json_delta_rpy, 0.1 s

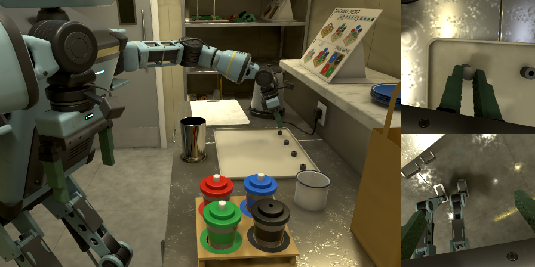R 339 -242 255, 0 0 -100, 0 -100 0, 110. L 594 608 56, 35 6 -93, 18 -98 0, 14. Base. Camera 662 -598 517, -30 87 -40, 95 32 -1

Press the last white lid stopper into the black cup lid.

{"left": {"position": {"x": 2.7, "y": -17.7, "z": 11.2}, "rotation": {"roll": -0.2, "pitch": 0.3, "yaw": -0.5}, "grip": 0.08}}
